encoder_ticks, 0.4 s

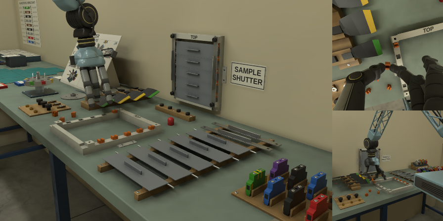R joints -64 35 -31 115 20 35 117, 543 347 932, 8 -8 -99, -12 -99 7, 9, tips 0 -18 175, 30 99 175, 0 14 177, -30 96 176. Torso joints 523. Camera 214 -790 1225, 46 84 -29, 88 -48 0
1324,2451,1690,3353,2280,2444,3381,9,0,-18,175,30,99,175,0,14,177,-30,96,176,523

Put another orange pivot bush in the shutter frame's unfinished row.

1431,2435,1765,3396,2252,2367,3165,0,0,-9,172,30,98,175,0,1,171,-30,96,176,523
